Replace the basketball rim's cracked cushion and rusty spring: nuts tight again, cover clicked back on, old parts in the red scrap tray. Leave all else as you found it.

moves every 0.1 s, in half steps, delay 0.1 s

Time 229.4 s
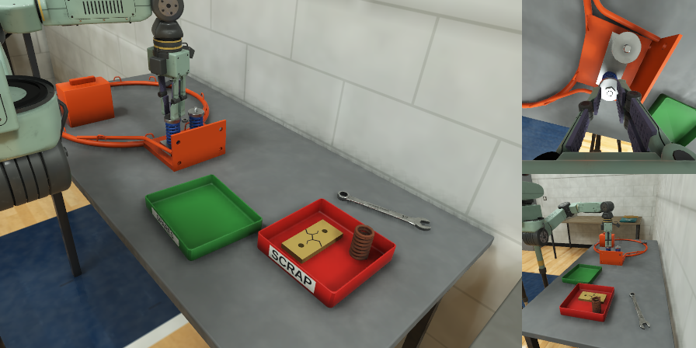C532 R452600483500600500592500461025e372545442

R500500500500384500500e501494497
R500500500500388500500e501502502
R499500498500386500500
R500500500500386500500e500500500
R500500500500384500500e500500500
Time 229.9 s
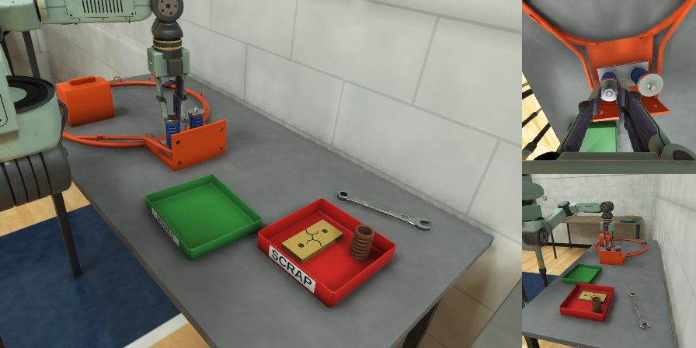C532 R452600482500600500577500564025e372544442

R500500500500392500487
R500500500500436500500
R500500500500478500500
hold
R500500500500500500493
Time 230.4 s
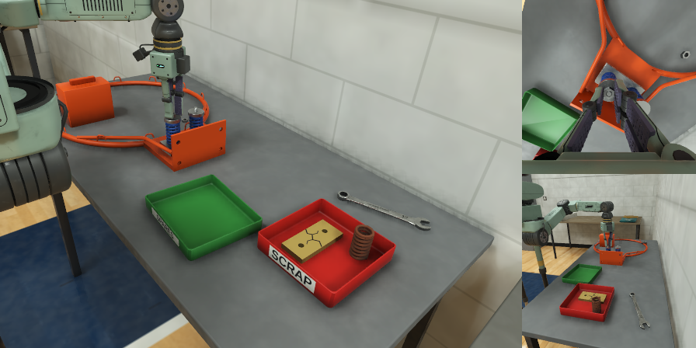C532 R452600482500600500524500597017e372542441

hold
hold
hold
R500500500500550500500
R500500500500600500500e496538515
R500500500500614500500
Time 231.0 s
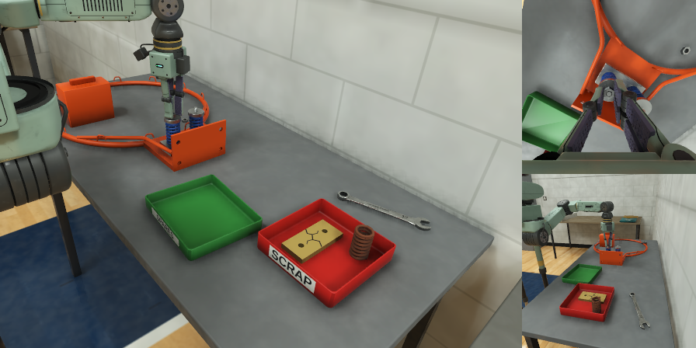C532 R452600482500600500539500592016e372543441

R500500500500614500500
R500500500500614500500
R500500500500614500500
R500500500500616500500
R499500498500614500500e502508504
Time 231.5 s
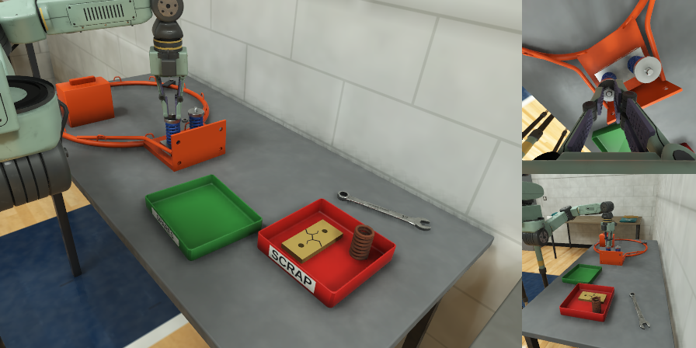C532 R453600483500600500600500508016e371553445

R499500498500614500500
R499500498500614500500e502512504
R499500498498614501500e499496498
R497500499500616500500e502494499
R497500499500616500500e500500500
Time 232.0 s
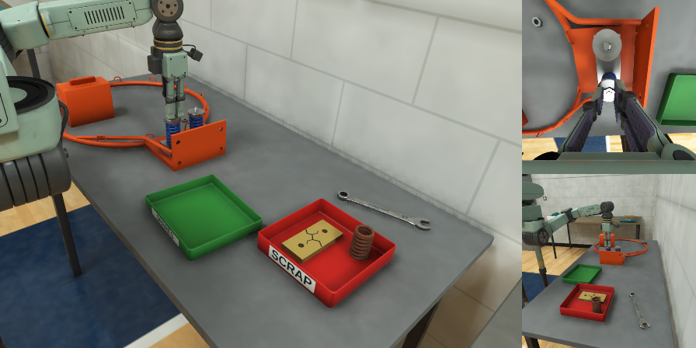C532 R453600483500600500554500416016e371555446

R497500499501616502500e499496498
R498500501501614502500
R498500501501614502500e500498500
R498500501500614500500e498490496
R498500501500616500500
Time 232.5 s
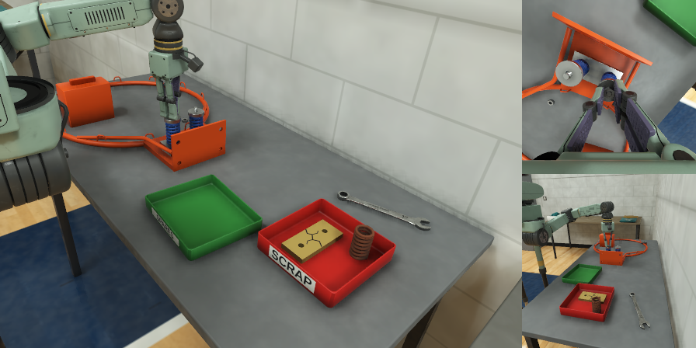C532 R453601482500600500450500413016e371556446

R498500501500614500500e502496499
R498500501500614500500e501490497
R498500501501614502500
R499500503501614502500e499494498
R499500503500616500500
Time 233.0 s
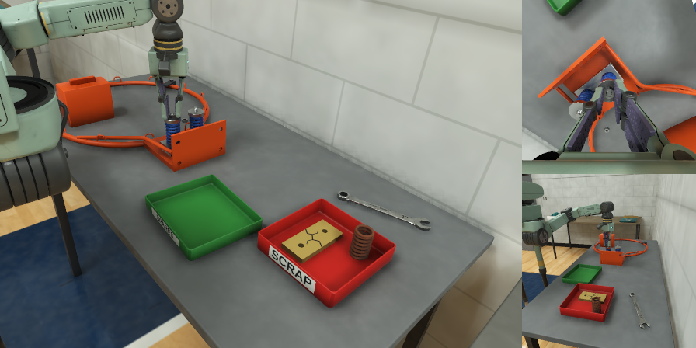C532 R453601482500600500400500505016e371556446

R499500503500606500510
R501500502500564500509
R500500500500522500500
hold
R500500500500492500500
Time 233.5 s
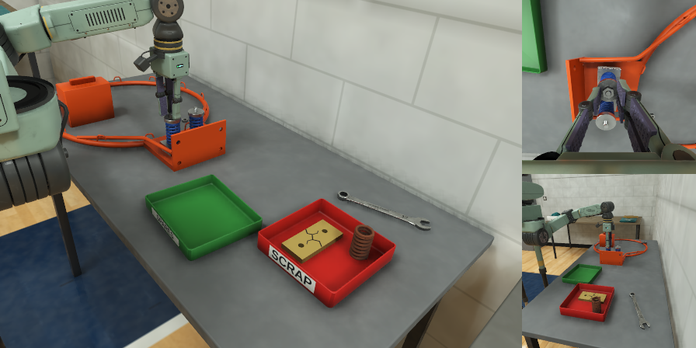C532 R452601483500600500429500570025e372558447

R500500500500452500500
R500500500500408500500e498470490
R500500500500388500500
R500500500500384500500
R500500500502386499500
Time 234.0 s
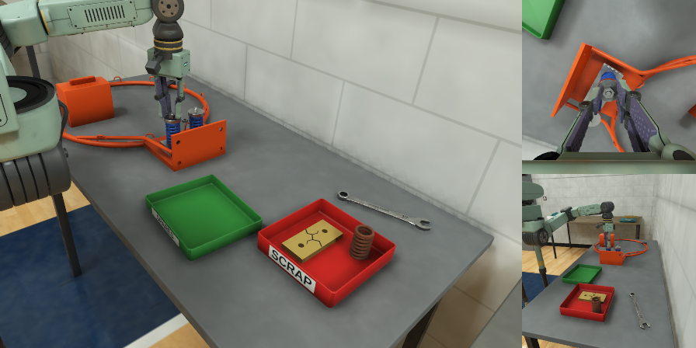C532 R452601483500600500402500520025e372553445

R500500500502386499500
R499498498500384500500
R500500500500386500500e502486495
R500500500500384500500
R500500500499384498500e499506503
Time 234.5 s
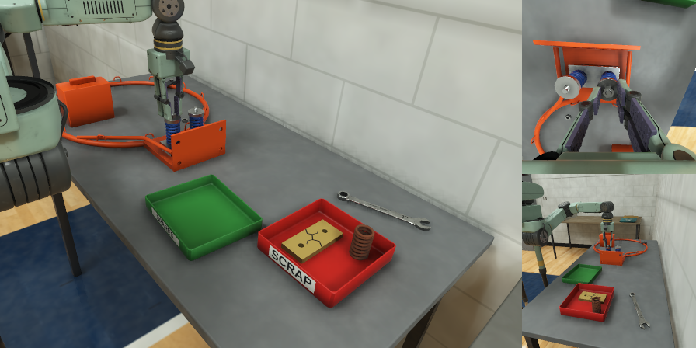C532 R452600482500600500437500423025e372545442

R500498500500384500500e499506503
R500502500500386500500e501504502
R500500500500386500500e500500500
R500500500500384500500e499494498
R500500500500388500500e500500500
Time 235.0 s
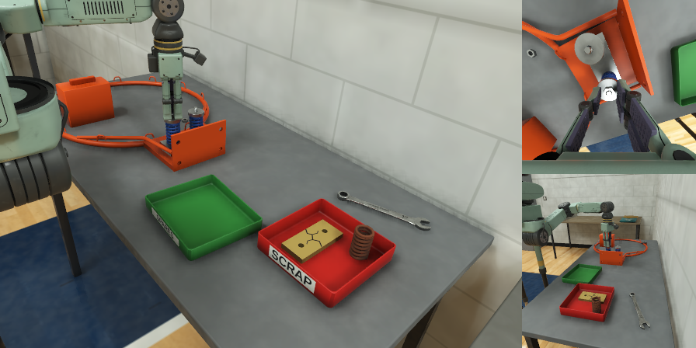C532 R453601482500600500540500409025e372545442

R500500500500386500500
R500500500500386500500e500502500
R500500500500384500500e500500500
R500500500500384500500e500510504
R498500501500386500500e500500500
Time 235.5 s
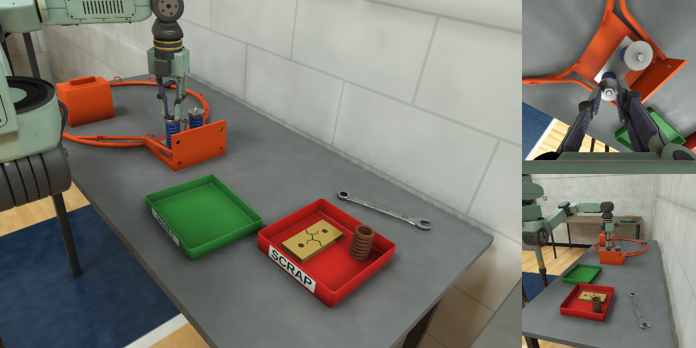C532 R453601482500600500600500493025e372545442

R500500500500384500500e501504502
R500500500500386500500e500500500
R500500500500386500500e502496499
R500500500500392500487e501502502
R500500500500432500500
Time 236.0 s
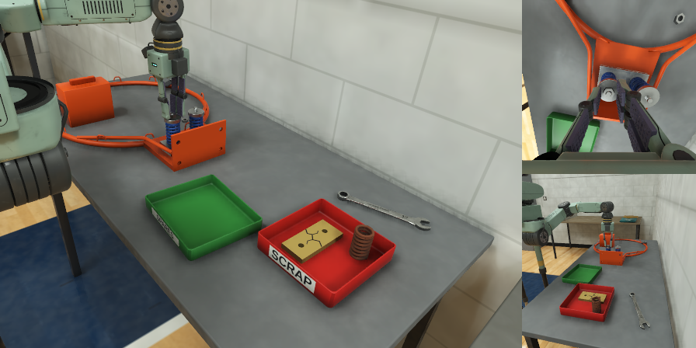C532 R453600482500600500553500585025e372545442

hold
hold
hold
R500500500500500500493
R500500500500500500493
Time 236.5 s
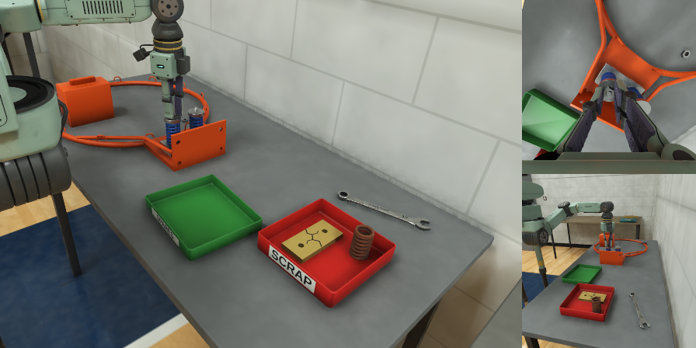C532 R452601482500600500526500597017e372545442

R500500500500500500504
hold
hold
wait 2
R500500500500548500500
R500500500500594500500
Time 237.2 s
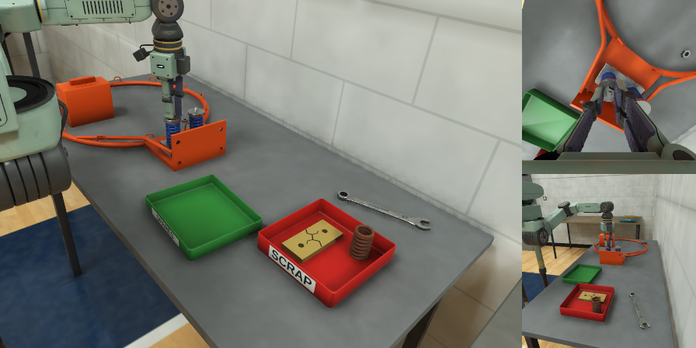C532 R452601482500600500525500597016e372545442

R500500500500612500500
R500500500500612500500e500542515
R500500500500612500500
R500500500500610500500
R500500500500612500500e499496498
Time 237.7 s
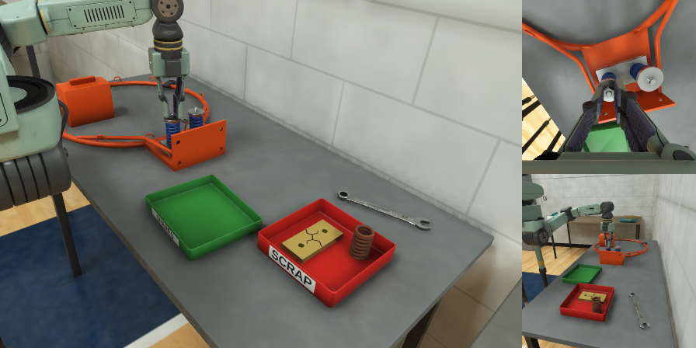C532 R453601483500600500595500532016e371554446

R499500498500612500500
R499500498500612500500
R499500498500612500500e499496498
R499500498500612500500
R498500501500614500500e502494499
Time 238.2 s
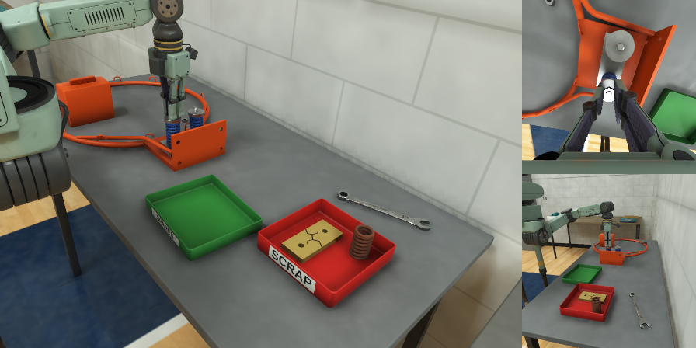C532 R453601482500600500574500433016e371555446

R498500501499612503500e501488497
R498500501501610502500
R498500501500614500500e500500500
R498500501500612500500e499496498
R498500501500610500500
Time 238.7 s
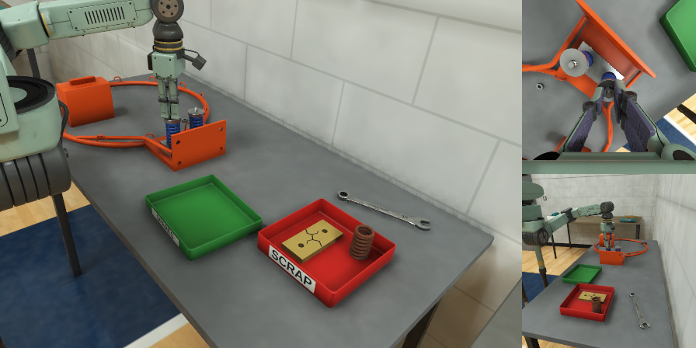C532 R453601482500600500476500403016e371555446

R498500501500606500490e499496498
R498500501500588500500
R498500501501564502500e500500500
R498500501501556502500
R500500500500480500500
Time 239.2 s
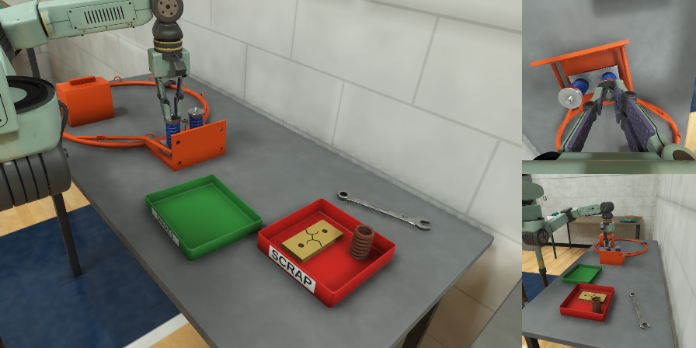C532 R453601482500600500410500456016e371555446

hold
hold
hold
hold
R500500500500514500500
R500500500500528500500
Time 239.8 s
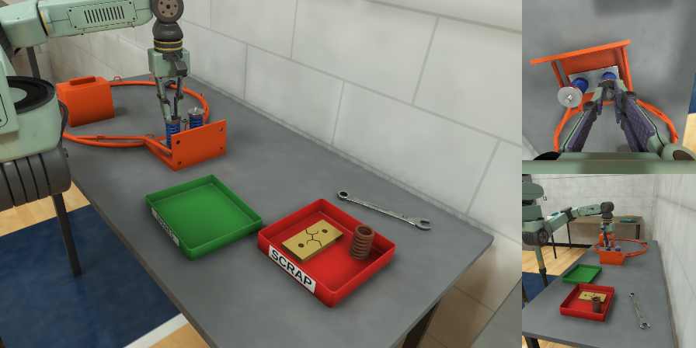C532 R453601482500600500414500449016e371554445

R500500500500522500500
R500500500500510500511
hold
hold
hold
